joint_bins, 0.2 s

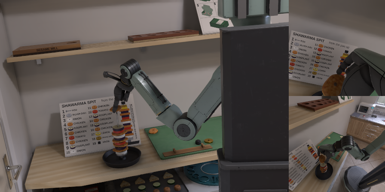R joints -71 30 111 -28 -104 56, 360 565 1171, 0 36 -93, 100 9 3, 46, tips 21 12 148, 19 100 150, 8 54 77, -13 51 68. Torso joints 748. Base. Camera -1034 226 1617, 95 13 -28, 11 -99 -9

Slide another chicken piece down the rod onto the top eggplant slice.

128 124 127 128 132 130 68 128 128 128 128 128 128 128 128 128 128 128 128 128 128 128 128
